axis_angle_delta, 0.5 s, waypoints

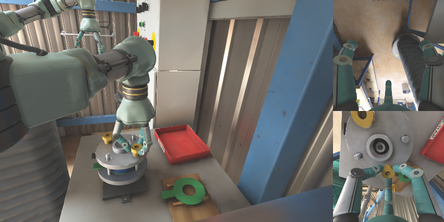R 394 -413 158, 0 0 -100, 93 -36 0, 26, tips 0 -21 146, 17 10 146, -18 11 146. L 438 220 329, 0 0 -100, 21 -98 0, 142, tips 0 82 147, 71 -41 147, -71 -41 147. Base. Camera 235 -782 462, 51 74 -43, 84 -54 5

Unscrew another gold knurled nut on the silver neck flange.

right position: 0.0 0.0 -0.1; rotation: 0.01 0.02 1.00 5.7; gripper: 1.2; thumb: 0.0 0.1 0.0; index: -0.1 -0.1 -0.1; middle: 0.1 -0.1 -0.1
left position: 0.0 0.0 0.0; rotation: -0.92 0.40 0.03 0.1
base: 0.0 0.0 0.0
